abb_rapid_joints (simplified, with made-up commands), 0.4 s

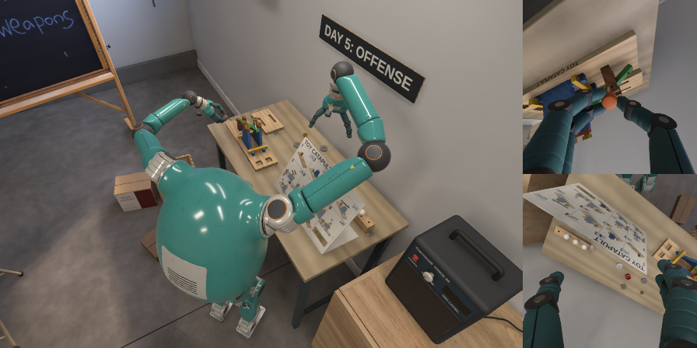R joints 127 71 -79 86 118 -110 -42, 453 -239 429, 0 0 -100, 0 100 0, 126, tips 0 -75 146, 12 74 147, -12 74 147. L joints 51 71 -29 79 -83 54 31, 628 375 147, 56 -42 -71, 80 49 34, 12, tips 0 16 145, 12 -13 146, -12 -12 146. Torso joints 465. Base. Camera -478 -435 1204, 59 31 -75, 46 -89 -1
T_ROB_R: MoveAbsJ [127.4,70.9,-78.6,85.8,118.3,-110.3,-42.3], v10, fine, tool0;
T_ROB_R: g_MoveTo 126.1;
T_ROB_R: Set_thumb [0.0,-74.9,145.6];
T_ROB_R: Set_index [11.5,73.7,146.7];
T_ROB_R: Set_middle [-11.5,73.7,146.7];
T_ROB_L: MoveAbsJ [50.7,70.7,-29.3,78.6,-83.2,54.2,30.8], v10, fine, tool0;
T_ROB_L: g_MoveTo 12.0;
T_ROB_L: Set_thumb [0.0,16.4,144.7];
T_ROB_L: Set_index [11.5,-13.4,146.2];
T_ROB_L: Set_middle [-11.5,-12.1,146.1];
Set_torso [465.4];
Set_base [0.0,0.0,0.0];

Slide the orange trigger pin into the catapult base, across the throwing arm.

T_ROB_R: Set_middle [-11.5,73.6,146.8];
T_ROB_L: MoveAbsJ [34.6,64.7,-16.5,79.4,-71.2,40.4,11.4], v200, fine, tool0;
T_ROB_L: g_MoveTo 0.0;
T_ROB_L: Set_thumb [0.0,8.4,141.7];
T_ROB_L: Set_index [11.5,-5.1,143.1];
T_ROB_L: Set_middle [-11.5,-7.8,144.7];
Set_base [-0.1,0.0,0.0];
